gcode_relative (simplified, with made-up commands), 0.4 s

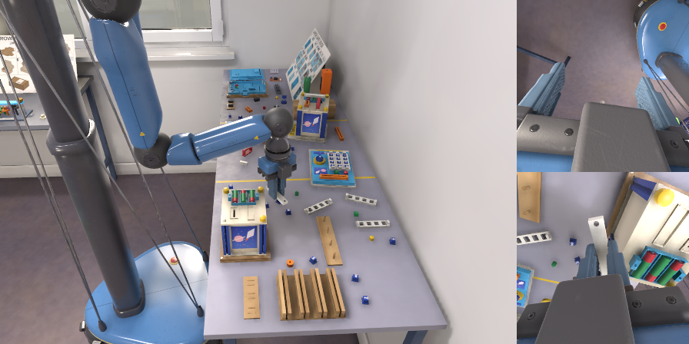R 408 -293 170, 1 0 -100, -97 -25 -1, 15. L 80 509 193, 0 0 -100, 0 -100 0, 94. Base. Camera 120 -1046 846, 24 76 -60, 95 -30 0

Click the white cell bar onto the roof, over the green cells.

T1 G91 G1 X-56.5 Y21.7 Z16.8 A0.0 B0.4 C39.3 S0.0
